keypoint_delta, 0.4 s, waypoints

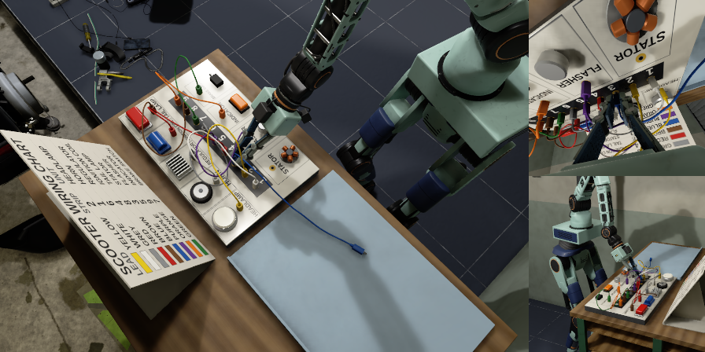R -54 883 450, -56 76 -33, 49 -2 -87, 13. Base. Camera 945, 1 91 41, 100 -1 0

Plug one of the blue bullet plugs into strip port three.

R500513500507500489494501511 B500500500
